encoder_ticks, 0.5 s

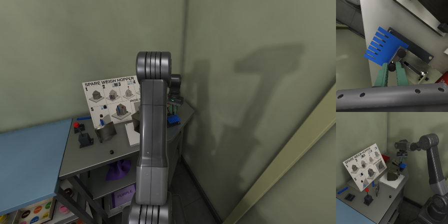R joints 14 43 67 0 70 27, 606 -209 80, 0 0 -100, 66 75 0, 16. Torso joints 424. Base. Camera -83 -19 601, 79 -17 -59, -21 -98 0
2212,2536,2808,2047,2845,2357,16,424,0,0,2048

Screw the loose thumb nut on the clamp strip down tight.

2213,2538,2807,2050,2846,3136,10,423,0,0,2048
